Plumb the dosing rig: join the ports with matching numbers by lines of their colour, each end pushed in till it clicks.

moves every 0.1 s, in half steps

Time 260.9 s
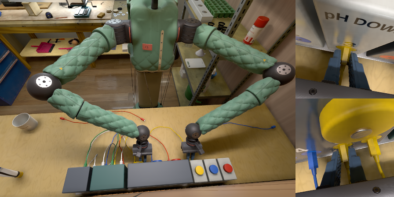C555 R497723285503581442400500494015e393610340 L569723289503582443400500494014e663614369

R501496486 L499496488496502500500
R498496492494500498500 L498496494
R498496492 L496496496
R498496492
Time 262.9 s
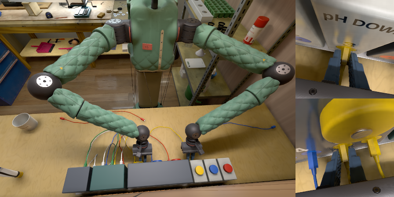C555 R497723285503581442400500494015e393610340 L569723289504583444400501494014e662615369

R499496470490500498500 L499496474494500502500
R499496482492500500500 L499496486496500502500
R498496492494500500500e500504500 L498496496e500498500
R498496492e500506500 L498496496498500500500e496500496
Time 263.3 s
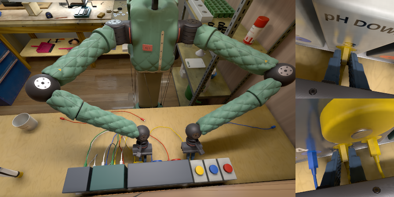C555 R497723285503581442400499494015e393609340 L569723289503583444400500494014e663614370

L498496496498500500500e492502494
hold
hold
R498496492496500498510 L498496496498500500510
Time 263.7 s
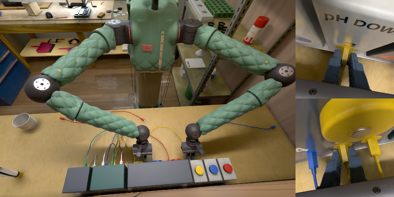C555 R497723285503581441400500494015e392608340 L569723289504583444400500494014e664613370

hold
hold
R498498494496500500500
R498496504
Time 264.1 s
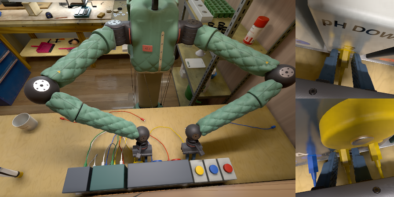C555 R497724283504580440400500494025e392609340 L569724288504583444400500494024e664613370

R498486510 L497486512
R497476516 L497476520
R501460524500504500500 L501464528498496500500
R506446532500510500500 L506458534500488500500
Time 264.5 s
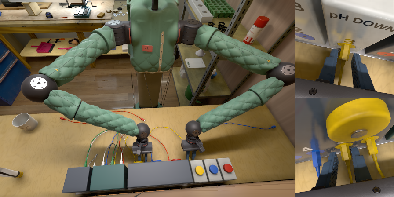C555 R497718286503580440400500496025e391606341 L569719292505582443400500492024e666612372

R520434543500518500500 L520460533500480500500
R534430552500526500500 L535468530500474500500
R549428556500530500500 L553480525500468500500
R561428559502532500500e577474472 L567488519500464500500e513502519
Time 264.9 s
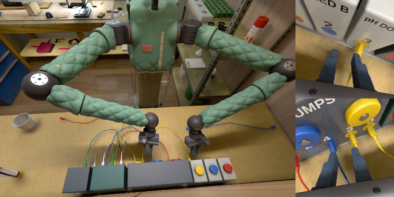C555 R505704297492580440401500514025e396601339 L577713297515582445404499472024e670610376

R569442557502534500500 L573494515500462500500e515502517
R572458553500536500500 L575494516500462500500
R572478549500536500500 L577494518500460498500
R572490547502536500500 L577494518500460498500
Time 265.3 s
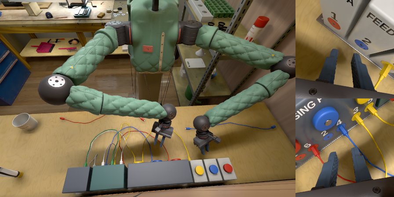C555 R520697307478580445407500538025e415599333 L594713300530582452415500447024e675611382

R572496547502536500500 L577494518500460498500
R574498550500536500500 L577494518500460500500e517502521
R574498552500536500500 L577494520500460500500
R574498554500538500500 L579494518500458498500
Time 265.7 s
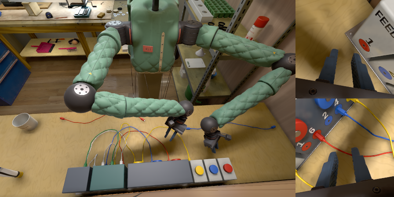C555 R536697317464581453420500561025e437604328 L610712303542583462433499425024e680611388

R574498552500536498500e610514493 L579494518500460498500
R574498552500536498500e624482502 L579494518500460498500
R572496551500536500500e628460510 L579494520500460500500
R572500553500536500500e616482511 L577496522500460500500
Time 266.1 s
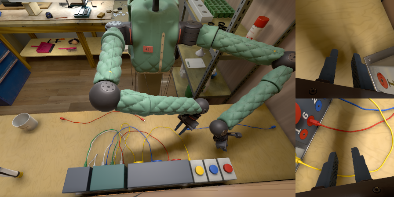C555 R551697327453581464439500579025e460601328 L627712307551583476458500409024e685613395

R574502552500536498500e617482518 L577490518500460498500
R570518551500536498500e605508517 L573494515500462498500
R570540551500536498500e601546517 L575496518500462498500
R568560549502534498500 L575494518500462500500
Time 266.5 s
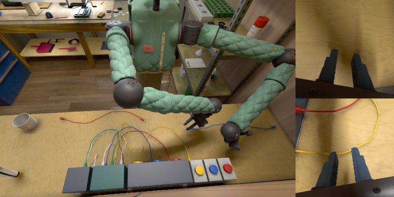C555 R567703337446581477461500592025e481602331 L644712310556582491484500401024e688613401

R566574547502534498500 L571494515500462500500
R564580545500534498500 L567496515500462500500
R552578539498532498500 L555502515500464498500
R539572532500530498500 L541508512500466498500
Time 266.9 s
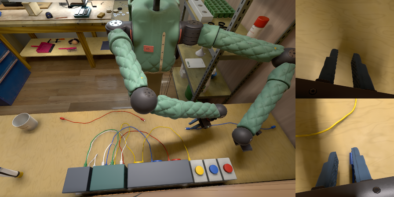C555 R578718344443582489482500598025e495618335 L656712312557582504507500400024e691614405

R521558519500526498500 L524516507500472498500
R508542510500520498500 L508518504500478500500e485512471
R500528504498514498500 L500518504500484500500
R498516502498508500500 L498512502500492500500
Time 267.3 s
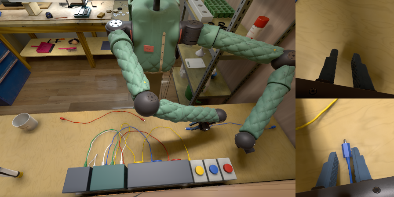C555 R582728347443582498498500600025e499628336 L660717313555582514525500403024e690616403

hold
hold
L498496504
hold
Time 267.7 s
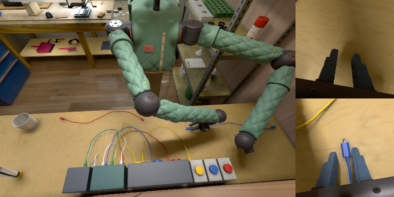C555 R582729347442582499498500600025e499628337 L660717313555582514525500403024e689616403

hold
hold
R496498502
R496498502
R496496502
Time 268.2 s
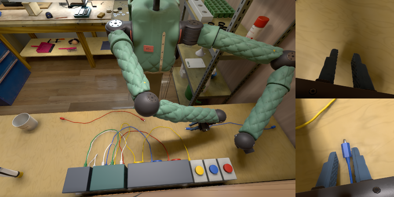C555 R582729347442582499498500600025e499629337 L660717313555582514525500403024e689616402

hold
R498496502
L498496502
R496504502
R492514504502502498500
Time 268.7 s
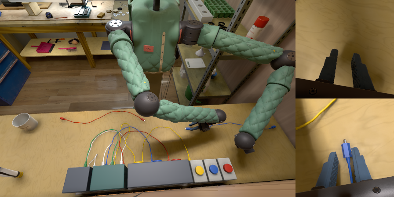C555 R582729346442582499498500600025e499629337 L660717313555582514525500403024e689616402

R488522505
R486522505
R488518503500502500500
R492512502
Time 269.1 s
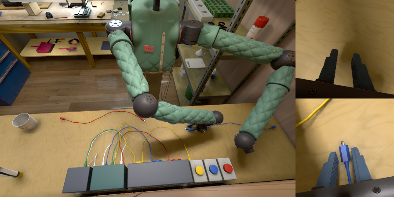C555 R579734347443582500499499600025e497632336 L660717313555582514525500403024e689616402

R494506502
hold
R496500504500500500475
hold
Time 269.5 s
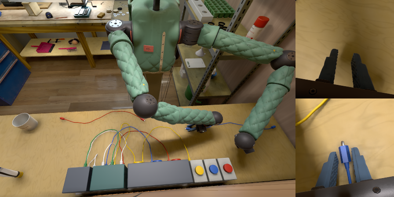C555 R579735347443582500500500600025e497632336 L660717313555582514525500403024e689616402

hold
hold
R498500504
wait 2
R488494501500498500500
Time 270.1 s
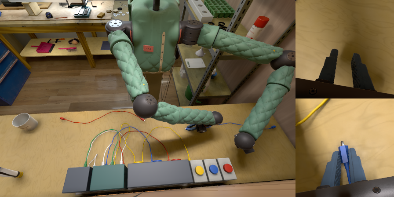C555 R579735347443582500500500600015e497632336 L660717313555582514525500403024e689616402

R478484499500496500500
R460468492500494500500
R444454489500494500500
R423442484500492500500
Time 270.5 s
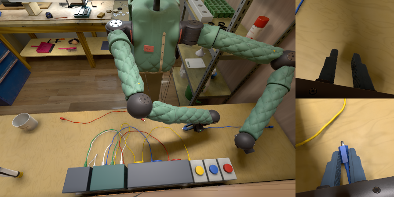C555 R570729345443582498496500600015e490627334 L660717313555582514525500403024e689616402

R411434484500492500500
R401434479500492500500
R395442481500490500500 L496496504
R389460483500490500500 L488498509
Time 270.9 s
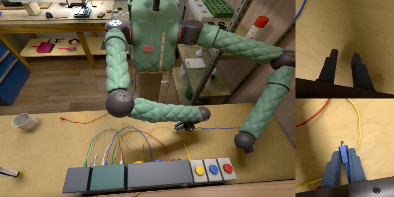C555 R550717341444582493488500599015e471615329 L659717313555582514525500403024e689616402

R387476485500490502500 L475498517500502500500
R381488484500490502500 L459500528500506500500
R381496484500490502500 L444500537500508500500
R379498486500490500500 L434500545500508500500
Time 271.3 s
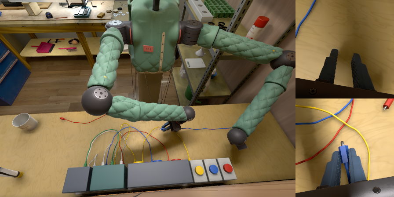C555 R527715337444582489481500598015e450608327 L651718319556582512521500402024e690617403

R379498486500490500500 L428500547500506500500
R379498486500488500500e403476509 L428502549500506500500e487506477
R383496484500488500500e407476514 L430502547500506500500e485504473
R381496484500490500500e405476518 L430502549500506500500
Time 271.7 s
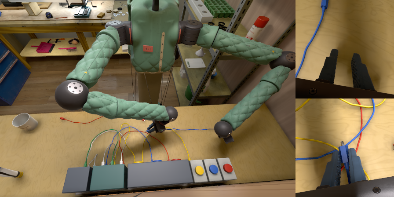C555 R502715334445582485473500596015e429602330 L636719328556582509517500401024e689617401

R381498486500490502500e403480521 L430502547500506500500
R383498486500490500500 L428502547500506500500
R383500486500490500500 L428504549500506500500
R389496487500490500500 L434500545500506500500
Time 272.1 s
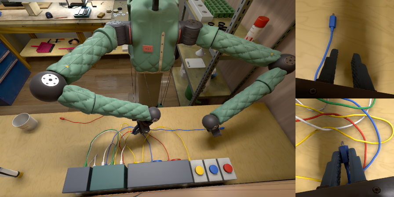C555 R481715331446582482467500595015e407598336 L624719336557582507513499401024e686619397

R396498489500490502500e394520539 L438502541500506500500
R414498490500490502500e404528537 L448500536502506500500
R430500493500492500500e426520533 L459500528502506500500
R454498496500494500500e455510522 L473500519500504500500
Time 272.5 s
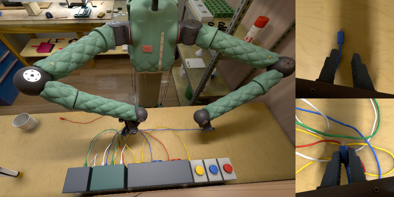C555 R462715329448582478461500592015e387600344 L612720344557582504508500400024e684621393

R472496499500496500500e471514515 L483500513500502500500
Re484516507
R496496502
hold
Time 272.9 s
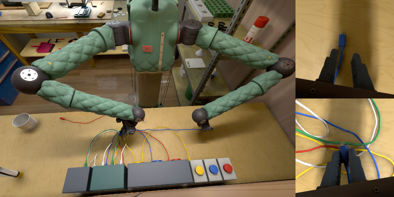C555 R460715329448582477459499591015e382601347 L611720345557582504507500400024e683621392

R498498502
hold
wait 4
R500500502 L498496502500496500500
L498498502500490500500
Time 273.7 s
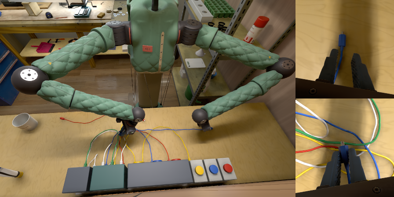C555 R460715329448582477459500591015e382602346 L611720345557582505508500400024e683621392

R498498504 L504504504500482500500
L512514507500478498500
L522528509500482498500
R498498502 L527540511
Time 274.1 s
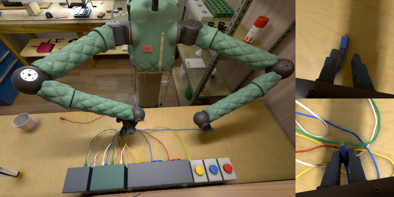C555 R460715329448582477459500591015e382602346 L614724345556582512521500402024e683624393

L530542509e500514502
L528540509
L522532507
L516524507
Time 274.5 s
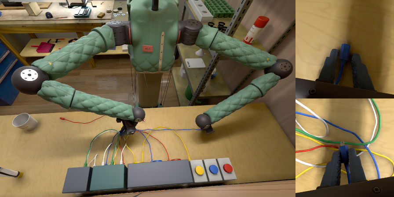C555 R460715329448582477459500591015e382602346 L619732346556582513522500402024e684626395

L510514504
L506506504
hold
hold
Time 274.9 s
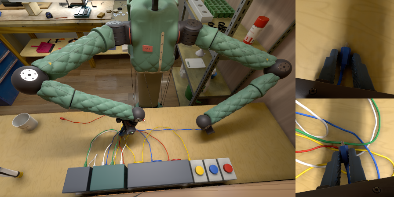C555 R460715329448582477459500591015e382602347 L621735347556582512521500402024e685627396

L500500502500500500475
hold
hold
hold
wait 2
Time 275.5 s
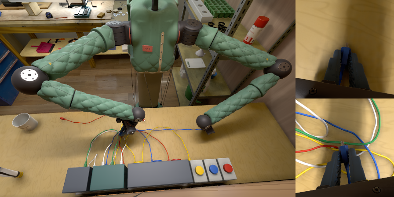C555 R460715329448582477459500591015e382602346 L621735347556582512521500402014e685627396

R500488502500498500500 L498490504
R500476500500496500500 L498478502500504500500
R506460498500492500500 L494460498500510500500
R512448497500488500500 L488444491500518500500
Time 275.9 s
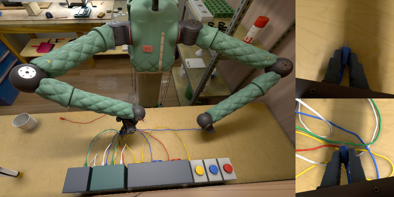C555 R461710328449582475456499590015e382599347 L621730346556582510517500401014e686625397

R527436489498480500500 L481430483500528500500
R537434482500476500500 L475426473500534500500e491464484
R547448478500474500500 L472438467500538498500e485468475
R553466476500474500500 L470456463500538498500e483472471
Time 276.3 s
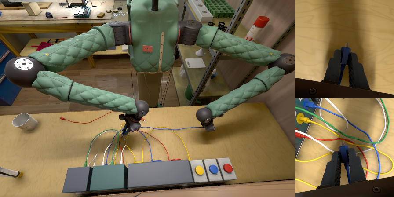C555 R469699324453582467442500581015e384591347 L616717341557582496493500400014e686618396

R555484473500472500500 L468474460500540500500
R555494473500470500500 L466488458500540500500
R555498475500470498500e545496480 L466496460498540500500
R555496475498472498500 L466496462498540500500
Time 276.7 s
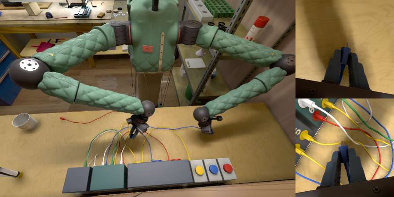C555 R481698318461582458426499568015e392588343 L610715332554582480465500406014e683615392

R555496477498472498500 L466494462500540500500
R557498477500470500500 L466496462500540500500
R557498475500470500500 L466496460500542500500
R555498475500472498500 L468498462500540500500
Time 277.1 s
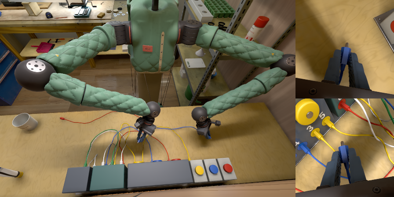C555 R493698312470582451414499551015e400587340 L603715323546582466440501420014e681613389

R555498475500472498500 L468496460500540500500
R555496473498470498500 L466496460498540502500e487486483
R555498475498472500500 L466496462498540502500e489486485
R555502475500472500500 L466496462500540500500e489494485
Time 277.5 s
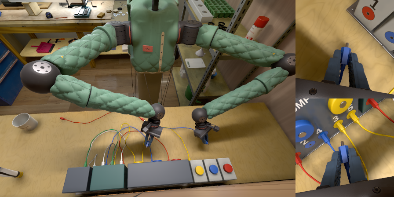C555 R505698306481582446406500533015e406587338 L597715315534582454420500440014e679611387

R555516471500472500500 L468496462500540500500e492496490
R554534467500472498500 L468498462500540500500e491494488
R554558463500472498500 L468500460500540500500
R552574458500470498500e549552476 L468502458500540500500e492512494
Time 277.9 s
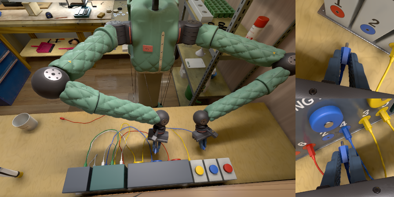C555 R517707299492582444401500514015e414591335 L590716306520582446406500465014e678609386

R542578464498472500500 L476512459500538500500e502532500
R533570472498476500500 L484522461500534500500
R519556481500480498500 L490526467498528500500
R507542488500482498500 L493526474498524500500
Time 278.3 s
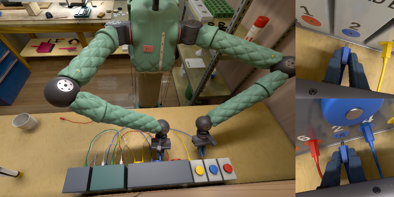C555 R523721292502582443400500497015e420600332 L588721298508582443401500487014e678613386

R498524494 L495518484500516500500
R498516500500494500500 L498512490500508500500
R498506502 L498504498500504500500
R498500502
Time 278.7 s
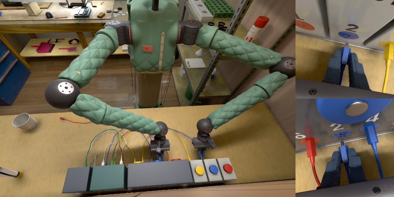C555 R523724292504582443400500493015e419603331 L587723296504582443400500493014e678614386

L498498502
L498498502
hold
hold
R496494498 L498496498
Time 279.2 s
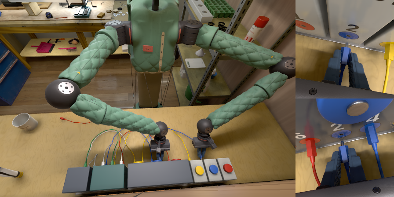C555 R523724292504582443400500493015e419603331 L588724296504582443400500493014e678614386

R496492494 L498494492502500502500
R496492490 L500494490
R498496490 L500496490
R498496490 L500496490
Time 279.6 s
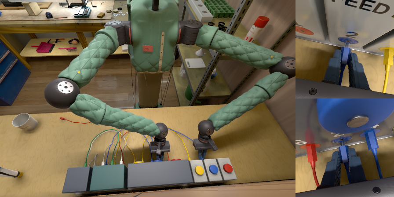C555 R523724289504582443400500493015e419602331 L588723294503582443400499493014e678614385

R498498490 L498496490
R499496488 L499496488
R499498486 L499496486
R499498484498500500500 L499496482498500498500
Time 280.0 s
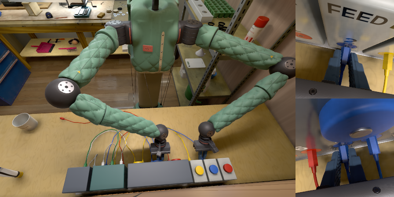C555 R523723287504582444400500493015e420602331 L588723292503583444400499493014e677614384

R499498480496500500500 L501496480496500498500
R499498478 L501496476494500500500
R499498474494500498500 L501496476494500500500
L501496474
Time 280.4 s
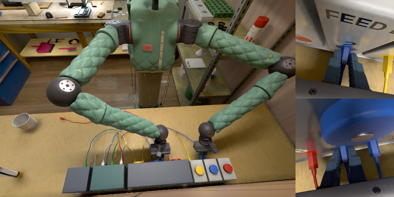C555 R523724286504582443400500492015e420603331 L588723291503582444400500494014e676614383

L501496476
R499498480 L501496482
R499498488496500500500 L501496488496498500500
R498498494498500500500 L500496494
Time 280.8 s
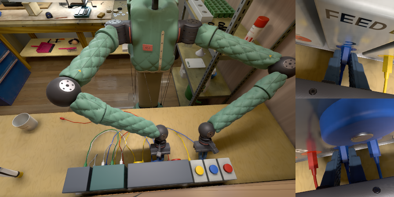C555 R523724286504582443400500492015e420603331 L588723291504583444400500493014e676614383

R498498498 L498496500498500500500
R498498502 L498496502
R498498504500502500500 L498496504
hold
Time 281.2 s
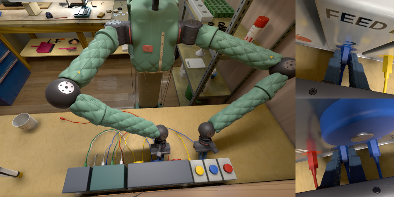C555 R523724286504582443400500493015e420603331 L588723291503582443400500493014e677614384

hold
R496498504500500500510 L498496504500500500510
hold
hold
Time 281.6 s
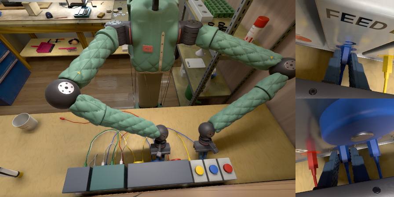C555 R523724286504582443400500493025e420603331 L588723291503582443400499493014e677614384

hold
hold
hold
R498496502
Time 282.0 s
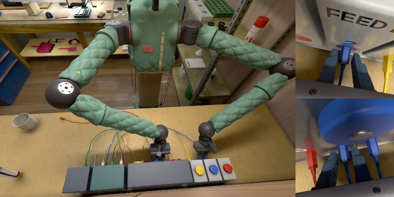C555 R523724287504582443400500493025e419603331 L588723291503582443400499493024e677614384

hold
R498496502 L498496502
R498488506 L498488504
R495478512 L496478510
